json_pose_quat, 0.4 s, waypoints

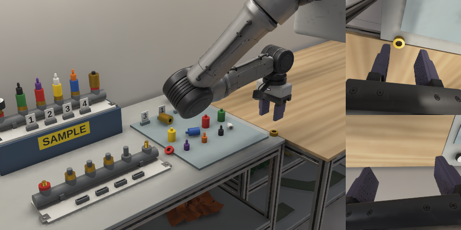R 380 -203 1057, 0 0 -100, 0 100 0, 94. L 172 55 839, 0 0 -100, 99 -13 0, 42. Base. Camera -408 1152 1428, 60 -67 -44, -75 -66 -1
{"right": {"position": [0.380, -0.203, 1.057], "rotation": [0.000, 0.000, -1.000, 0.001], "gripper": 0.094}, "left": {"position": [0.172, 0.055, 0.839], "rotation": [0.001, -0.750, -0.661, 0.000], "gripper": 0.042}, "base": [0.000, 0.000, 0.000]}

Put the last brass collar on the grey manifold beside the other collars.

{"right": {"position": [0.380, -0.202, 1.057], "rotation": [0.000, 0.001, -1.000, 0.000]}, "left": {"position": [0.163, 0.042, 0.824], "rotation": [0.000, -0.753, -0.658, 0.001]}}
